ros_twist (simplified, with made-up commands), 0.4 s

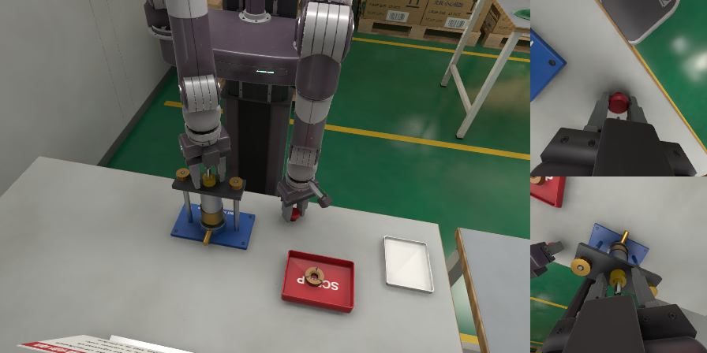R 398 -7 1012, -1 0 -100, 58 -82 -1, 46. L 317 195 842, 0 -1 -100, -63 77 0, 34. Base. Camera 935 196 1596, -69 -10 -71, -18 98 5

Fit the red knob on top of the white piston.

right_twist: {linear: {x: -0.001, y: -0.006, z: 0.047}, angular: {x: 0.00, y: 0.00, z: 0.00}}
right_gripper: {position: 0.046}
left_twist: {linear: {x: 0.001, y: -0.003, z: 0.039}, angular: {x: 0.01, y: -0.01, z: 0.03}}
left_gripper: {position: 0.000}
cmd_vel: {linear: {x: 0.000, y: 0.000}, angular: {z: 0.000}}
